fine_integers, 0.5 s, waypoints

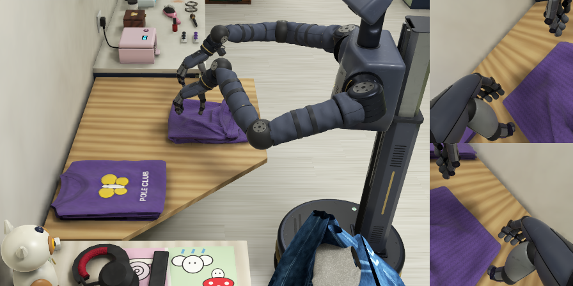R 657 -207 853, 4 0 -100, 94 35 4, 56, tips 15 11 124, 21 82 125, 4 83 125, -13 83 122, -28 84 110. L 636 1 852, 4 1 -100, -99 14 -4, 55, tips 15 -12 124, 21 -82 125, 4 -82 125, -12 -83 122, -28 -85 109. Base. Camera 419 1641 1859, 6 -82 -57, -100 -9 2
65688,-20686,85254,17734,25570,407,5599,1494,1145,12399,2135,8225,12522,376,8263,12521,-1261,8271,12170,-2754,8440,10959,63603,97,85249,-20430,23433,-330,5520,1486,-1189,12448,2093,-8213,12509,401,-8206,12519,-1242,-8297,12195,-2783,-8461,10936,0,0,0

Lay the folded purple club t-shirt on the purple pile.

73133,-19480,77723,19170,26044,-1413,5613,1502,1113,12401,2139,8224,12521,373,8245,12517,-1264,8253,12168,-2754,8444,10957,71242,692,77654,-21950,23921,1309,5538,1499,-1157,12450,2090,-8233,12510,398,-8221,12514,-1245,-8278,12194,-2784,-8466,10934,-19,-1,-1
